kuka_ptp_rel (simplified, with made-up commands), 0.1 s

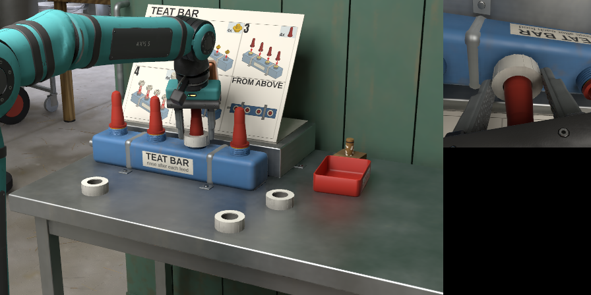R joints -1 0 98 6 69 -28, 705 33 101, 21 11 -97, -46 89 0, 55. Camera -518 -839 583, 79 52 -32, 55 -84 -1

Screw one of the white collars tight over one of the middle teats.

PTP_REL {A1 -0.92, A2 -0.03, A3 0.03, A4 -2.71, A5 -0.07, A6 11.35}
GRIP(43.8)
